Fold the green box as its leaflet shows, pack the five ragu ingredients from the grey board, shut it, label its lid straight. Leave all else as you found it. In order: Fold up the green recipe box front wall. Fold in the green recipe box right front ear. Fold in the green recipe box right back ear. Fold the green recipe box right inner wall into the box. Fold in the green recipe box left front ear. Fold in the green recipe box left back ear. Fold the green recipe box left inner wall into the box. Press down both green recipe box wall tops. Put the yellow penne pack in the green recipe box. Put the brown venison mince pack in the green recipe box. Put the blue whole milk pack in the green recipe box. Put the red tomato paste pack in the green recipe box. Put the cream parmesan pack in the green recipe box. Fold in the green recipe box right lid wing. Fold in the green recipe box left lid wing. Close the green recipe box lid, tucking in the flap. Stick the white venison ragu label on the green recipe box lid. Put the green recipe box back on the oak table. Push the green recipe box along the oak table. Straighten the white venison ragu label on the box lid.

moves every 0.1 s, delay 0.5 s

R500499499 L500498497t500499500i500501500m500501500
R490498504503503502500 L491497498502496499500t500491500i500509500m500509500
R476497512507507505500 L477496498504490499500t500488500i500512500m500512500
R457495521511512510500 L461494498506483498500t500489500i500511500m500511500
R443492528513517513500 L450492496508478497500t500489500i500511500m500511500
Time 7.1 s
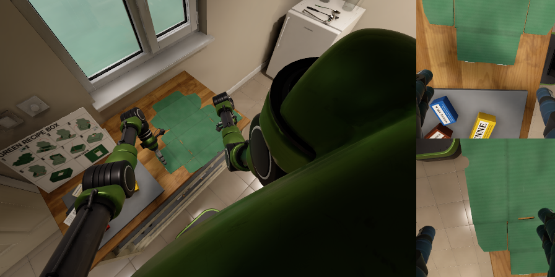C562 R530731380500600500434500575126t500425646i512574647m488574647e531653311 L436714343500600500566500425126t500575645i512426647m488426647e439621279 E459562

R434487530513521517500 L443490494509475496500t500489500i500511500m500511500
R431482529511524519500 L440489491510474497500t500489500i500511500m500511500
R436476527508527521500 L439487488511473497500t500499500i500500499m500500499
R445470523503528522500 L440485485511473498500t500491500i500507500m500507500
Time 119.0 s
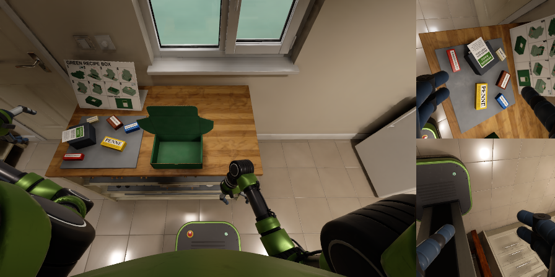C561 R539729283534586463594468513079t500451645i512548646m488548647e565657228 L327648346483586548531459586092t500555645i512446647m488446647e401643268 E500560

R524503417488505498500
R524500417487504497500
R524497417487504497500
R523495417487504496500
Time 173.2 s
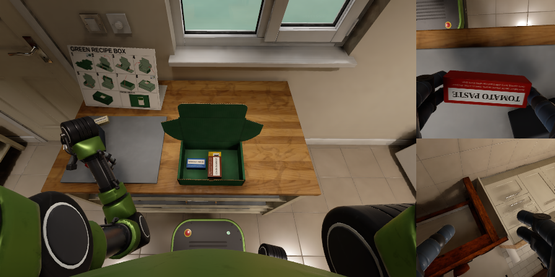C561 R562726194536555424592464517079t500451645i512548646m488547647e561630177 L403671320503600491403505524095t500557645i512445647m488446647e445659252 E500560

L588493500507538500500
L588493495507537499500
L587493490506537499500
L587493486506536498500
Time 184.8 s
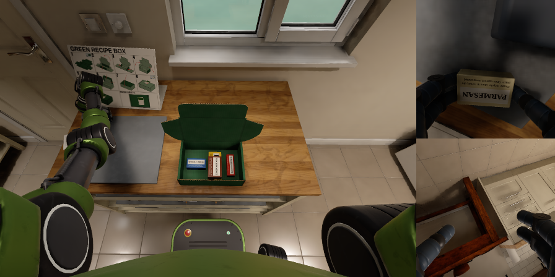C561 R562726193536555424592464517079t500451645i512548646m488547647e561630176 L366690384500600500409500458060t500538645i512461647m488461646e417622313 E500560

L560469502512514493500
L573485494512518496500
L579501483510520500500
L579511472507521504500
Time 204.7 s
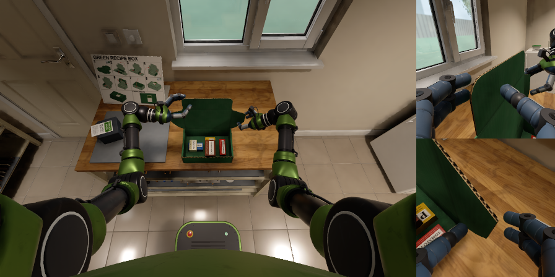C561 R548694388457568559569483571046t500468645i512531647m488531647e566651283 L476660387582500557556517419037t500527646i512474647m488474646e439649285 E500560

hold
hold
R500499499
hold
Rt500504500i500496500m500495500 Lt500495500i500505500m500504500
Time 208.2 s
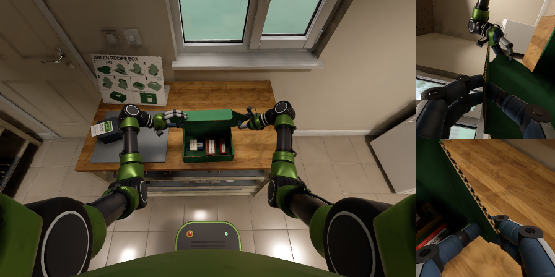C561 R545694388456569558568483572000t500486643i512500643m488507645e565651283 L475673374598496518504600497000t500507644i512491646m488494645e439652279 E500560

L499518508524489510500
L499516508518486510500
L499514507509486507500i500515493m500524487
Ri500487492m500481490 L499511506502488503500
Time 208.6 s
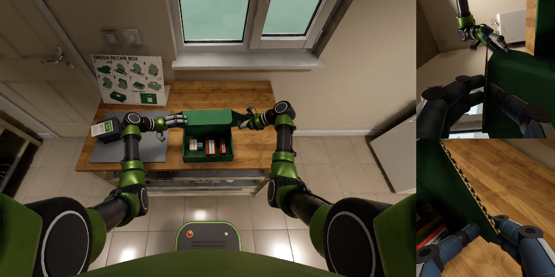C561 R546694388456569558568483572000t500486643i512500643m488507645e565651283 L475678374598495517499594533000t500507644i512492646m488493645e440654275 E500560

L499509506497490500500i500513494m500526486
L499508505495492499500
L499503499497501499500
L499498492499510499500
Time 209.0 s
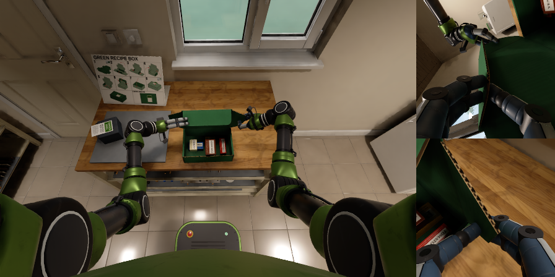C561 R546694388456569558568483572000t500486643i512500643m488506645e566651283 L474684378596499528484580557000t500507644i512494645m488491646e442656268 E500560

L499492488494515496500i500512495m500530484
L499488488487515493500
L499487489479512491500
L499486491474508492500
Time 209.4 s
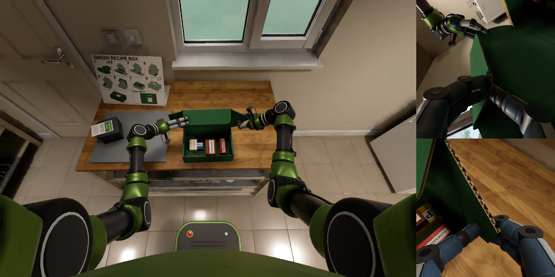C561 R546694388456569558568483571000t500487643i512500643m488506645e566651284 L474685380593499536480581555000t500506644i512494645m488489646e443657267 E500560

L499486492472504493500
Rt500521490i500486491 L499486493472502494500i500514493m500525486
L499490495479501496500
hold
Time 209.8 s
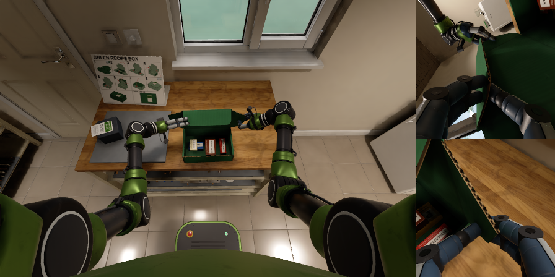C561 R546694388456569558568483572000t500486643i512500643m488506645e566651283 L475682376598496521493587549000t500507644i512493646m488492645e441655272 E500560

hold
hold
hold
L500499497499499499500t500483491i500511495m500519490
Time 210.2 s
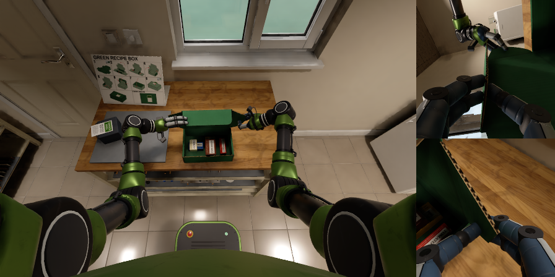C561 R546694388456569558568483572000t500486643i512500643m488506645e566651283 L475678373598495518500597526000t500507644i512492646m488493645e440654275 E500560

L499499496499498499500t500494497i500504498m500507497
L491499495t500501500i500499500m500499500
L481499496t500502500i500498500m500498500
L468499497t500503500i500497500m500497500
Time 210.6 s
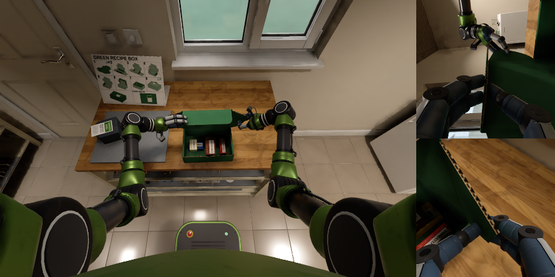C561 R546694387456569558568483572000t500486643i512499643m488506645e565651283 L475677373598495518501598519000t500507644i512492646m488493645e440653276 E500560

L459499498t500504500i500497500m500497500
L453499498t500513501i500488500m500487500
L451500499498499500500t500519501i500482500m500482501
Rt500520491i500485491 L459505502491494498500i500485500
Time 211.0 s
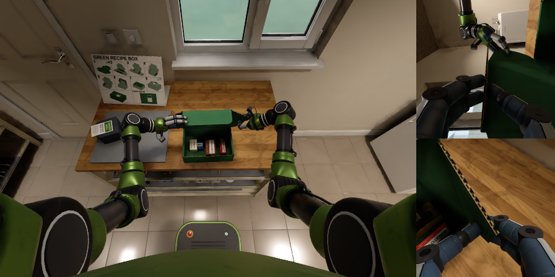C561 R546694387456569558568483572000t500486643i512499643m488506645e565651283 L473677372598495519502598519001t500508644i512490647m488490646e439654274 E500560

L470511506483488496500t500510500
L480514509476483494500
L484515511473481493500t500502500
L486514511471480492500
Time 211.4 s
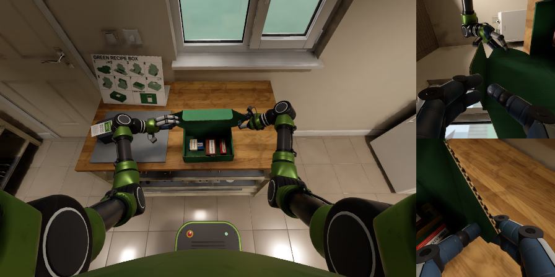C561 R546694388456569558568483571000t500487643i512500643m488506645e566651283 L461677372598494520502598518016t500516645i512483647m488483646e435652277 E500560

Ri500484490 L486512511471480492500
L486509511471480492500
L486507511471480492500
L488505510470481492500
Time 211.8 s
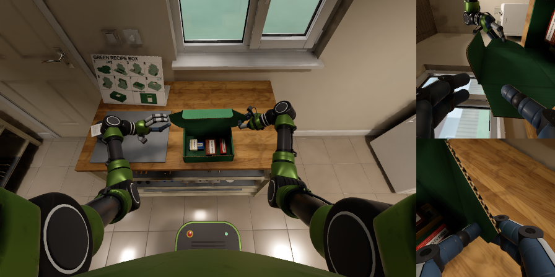C561 R546694388456569558568483571000t500487643i512500643m488506645e566651282 L451680374594495533505600501041t500529645i512471647m488472647e432652277 E500560

L489503508470481492500
L490500507470482492500
L492498506470482492500
L493497504469482493500
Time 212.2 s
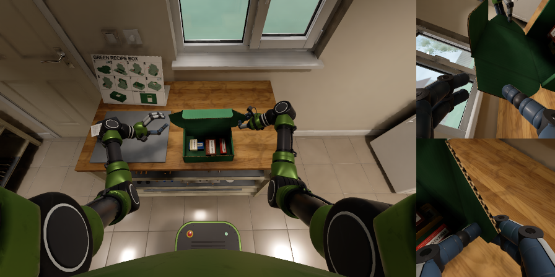C561 R546694388456569558568483571000t500487643i512500643m488506645e566651283 L446685379584501554518594471042t500530645i512471647m488471647e432652276 E500560

L494496502469482494500
L495496499469482494500
Ri500483489 L495497497469483495500
L496499495469483496500
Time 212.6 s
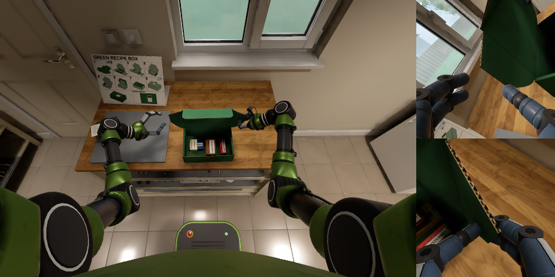C561 R546694388456569558568483571000t500487643i512500643m488506645e566651283 L441686382571516569536575445042t500530645i512471647m488471647e432652276 E500560

L497500495469482497500
L504505499469482499500
L512509503471482501500
L527513505479487501500
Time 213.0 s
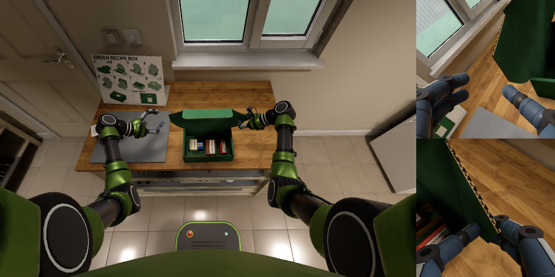C561 R546694388456569558568483571000t500487643i512500643m488506645e566651283 L439686383558537573553551432042t500530645i512471647m488471647e433653275 E500560

L539516504
L543516502
L539515500
L527510499
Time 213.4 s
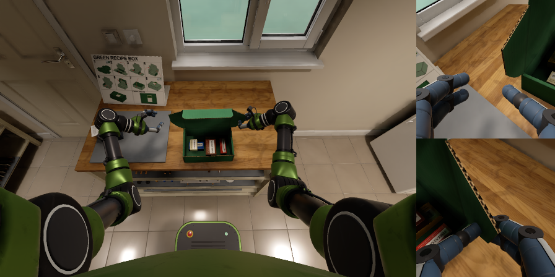C561 R546694388456569558568483571000t500487643i512500643m488506645e566651283 L439687382547557568566528430042t500530645i512471647m488471647e434652277 E500560

hold
hold
hold
Rt500519492i500482488m500482491
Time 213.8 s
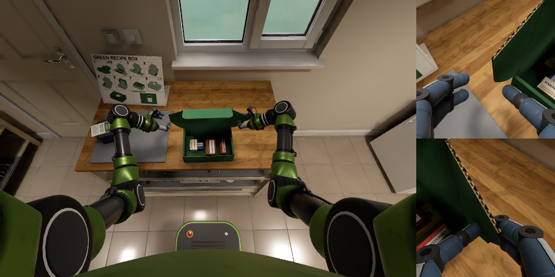C561 R546694388456569558568483571000t500487643i512500643m488506645e566651282 L450692384541567563572519433042t500530645i512471647m488471647e439653277 E500560

hold
Lt500495500i500505500m500505500
L500499500
R500499499501500500500 Li500505500m500505500
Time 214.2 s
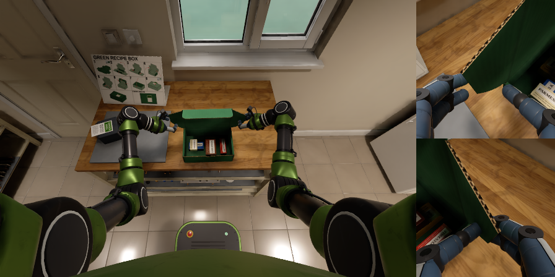C561 R546694388456569558568483571000t500487643i512500643m488506645e566651283 L455694384541566563572519433042t500530645i512471647m488471647e440653276 E500560

Lt500495500i500505500m500505500
R501499499 L501499500t500496500i500505500m500505500
R501499499501501500500 Lt500496500i500505500m500505500
L501499500t500495500i500505500m500505500
R501499499501501500500 L500499500i500505500m500505500
R501499499501500500500 L500499500499501501500t500496500i500505500m500501500
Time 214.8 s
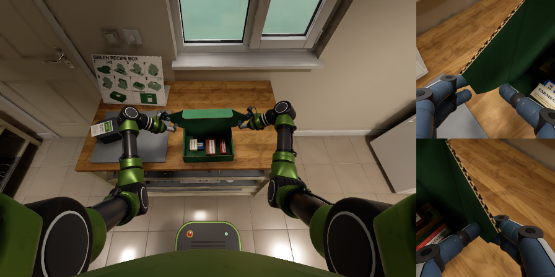C561 R546694388456569558568483571000t500487644i512500643m488506645e566651283 L455694384541566563572519433032t500525645i512476647m488476647e440653277 E500560

R501499499502500500500 L500499500t500496500i500505500
R501499499 L501499500t500496500i500505500m500499500
L501499500t500496500i500505500
R500499496500504501500i500481487 L503499497500497499500t500496500i500505500
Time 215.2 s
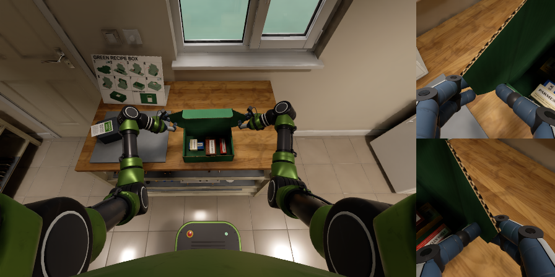C561 R546694388456568559568482571000t500486644i512500643m488506645e566651282 L455694385541566563572519433020t500519645i512482647m488482647e440653277 E500560

R496500491499510503500 L506500492499490497500t500496500i500506500
R493500486498516505500 L509500487498484495500t500496500i500503499
R490500482498519506500 L510499483497481494500t500495500i500500499
R488499481497521506500 L511499482497480493500t500495500
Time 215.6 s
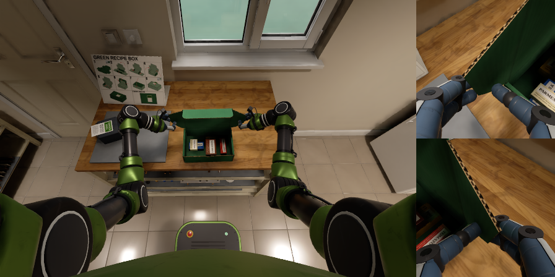C561 R546694388456568559568481571000t500486644i512500643m488506645e566651282 L455694385541567562571519432014t500515645i512487647m488482647e440652278 E500560

R488499481497521506500 L511499482497479493500t500495500i500499500
R488499482497522506500 L511500482497479493500t500493496i500509497m500512496
R488499482497521507500 L512500482497479494500t500485490i500518492m500522491
R488499482498521507500 L512500482497479494500t500479486i500524488m500529488
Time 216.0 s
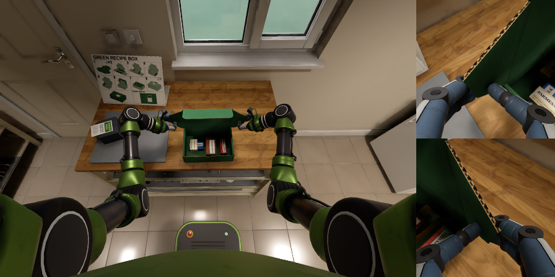C561 R545694385461567563575485564000t500487644i512500643m488506645e564654274 L457694383536567565579516440008t500510645i512491647m488480647e442655271 E500560

R488499482499521507500 L513500484499480493500m500524490
R487501483500520507500i500481487m500485492 L513501485501480493500m500520492
R486502485502519508500 L514502486503481492500
R485503487505517508500 L515503487505482492500
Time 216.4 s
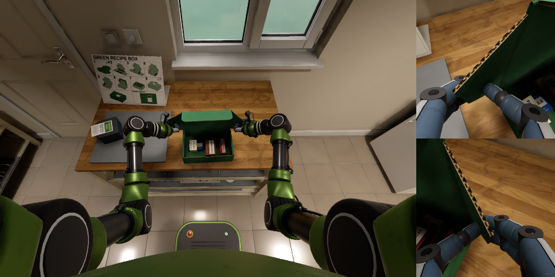C561 R542695380472568568589492545000t500487644i512499643m488505645e561657263 L460694378525568569591508459003t500505644i512491646m488479647e445658260 E500560

R484503489507517508500 L516504489507483492500
R484504490509516508500m500487494 L517504490509484492500
R483504490510516508500 L517505490510485492500m500516494
R484505490511514508500m500489495 L516506490510486492500
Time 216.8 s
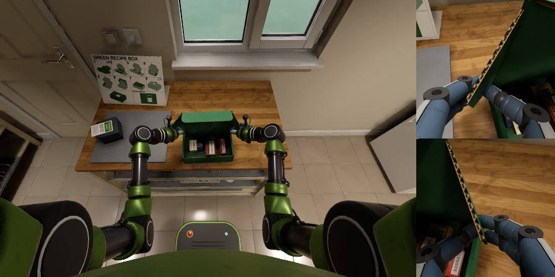C561 R539695375483568572597499524000t500487644i512499642m488504644e558659252 L463695373514567573598501481000t500504643i512493646m488485645e447659249 E500560

R485506489512513507500 L516507490511487493500
R487507489514510506500t500520490i500481486m500491496 L514509490514490494500i500523488m500513495
R490510488516507505500 L511511488517493496500
R493513488519503503500i500480486m500493497 L507515487519497498500
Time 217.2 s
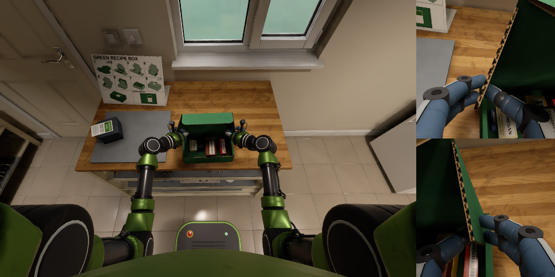C561 R534696372492560579600508503000t500486644i512499642m488502643e558659242 L469696370504560580600492501000t500504643i512493646m488487644e448659239 E500560

R497516488522500500500 L503518486521500500500
R500518488524498498500 L500519487523502502500t500479487i500524487m500510497
R501519489524496496500 L498520488524504504500
R503518491524494495500 L496520491524505506500
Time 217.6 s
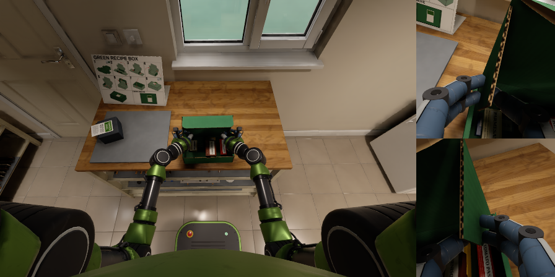C561 R530698370498550586599516493000t500486644i512500642m488500643e559659235 L473698369498550586598484512000t500505643i512492646m488488644e446659233 E500560

R504516494523493493500i500478486m500495498 L495518493523507507500
R505514496521491492500 L494516495521509508500
R506511497518490491500 L492513497518510509500i500525486
R505508497514491492500 L493510498514509508500
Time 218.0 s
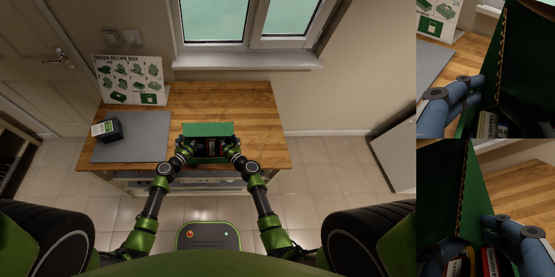C560 R529703366498527596598518497000t500486644i512501642m488500643e560659234 L474703365498527596598482507000t500505643i512492646m488489644e445658231 E500560

R503504498509493495500
R501501498505496497500
Lm500508498
Rt500521489i500478485m500496499 L499501499501501501500
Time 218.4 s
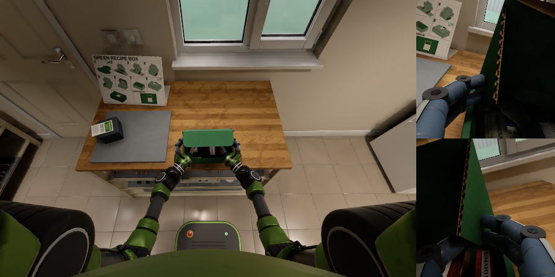C561 R531708364491505599599511508000t500486644i512501642m488500643e558659239 L472708363505504600599489496000t500505643i512492646m488489644e447659236 E500560

hold
hold
hold
Lt500488494i500515493m500504499
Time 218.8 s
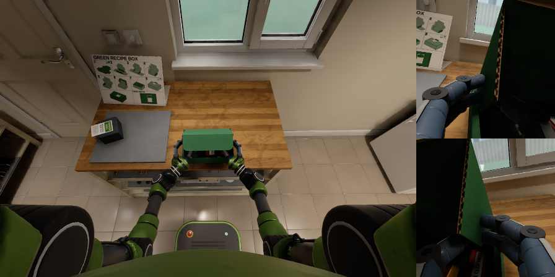C561 R532709364486498599599506514000t500486644i512501642m488500643e558659242 L471709362509498600599494490000t500505643i512492646m488489644e447659239 E500560

Lt500499500i500502500m500501500
Lt500501500i500499500m500499500
L500500500t500502500i500497500m500497500
Lt500503499i500497499m500496500
